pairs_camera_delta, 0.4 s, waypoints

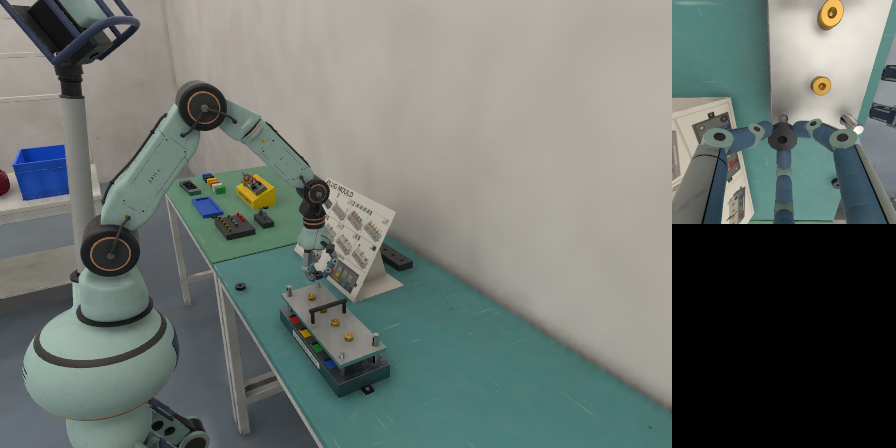R -55 140 1297, 3 92 39, -100 2 2, 27, tips 0 -22 146, 18 9 146, -19 11 146. Base. Camera 765, -2 -92 -39

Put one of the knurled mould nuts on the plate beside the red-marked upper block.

position x=+3 y=+11 z=-3 grip=-15 thumb thumb_x=+0 thumb_y=+12 thumb_z=-6 index index_x=-12 index_y=-9 index_z=-6 middle middle_x=+13 middle_y=-9 middle_z=-7
